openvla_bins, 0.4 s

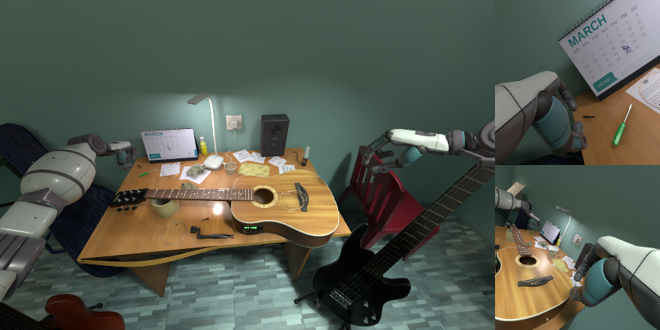R 395 -2 572, -39 60 70, -61 -74 29, 4, tips 21 40 154, 24 76 155, 8 55 93. L -594 -12 927, 0 67 74, 5 74 -67, 14, tips 24 -34 133, 26 -81 135, 8 -54 93. Base. Head -6 40. Camera 636, 0 -76 -64

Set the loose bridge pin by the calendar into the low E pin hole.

128 128 128 128 128 128 10 128 128 128 128 128 128 128 128 128 127 126 134 126 130 129 20 128 126 128 128 129 128 128 128 128 128 128 128 128 128
